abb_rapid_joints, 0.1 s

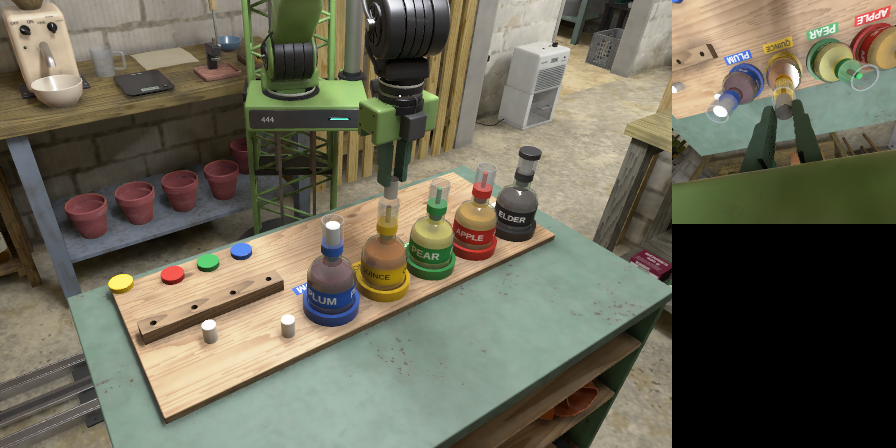R joints -12 35 93 0 51 -17, 870 170 226, 1 0 -100, -49 87 0, 21. Torso joints 649. Base. Camera 1564 29 638, -82 6 -58, 6 100 2
MoveAbsJ [-11.8,35.3,93.0,0.0,51.5,-17.3], vmax, fine, tool0;
g_MoveTo 21.0;
Set_torso [648.8];
Set_base [0.0,0.0,0.0];

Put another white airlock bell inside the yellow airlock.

MoveAbsJ [-11.8,35.4,93.2,0.0,51.0,-17.3], vmax, fine, tool0;
g_MoveTo 0.2;
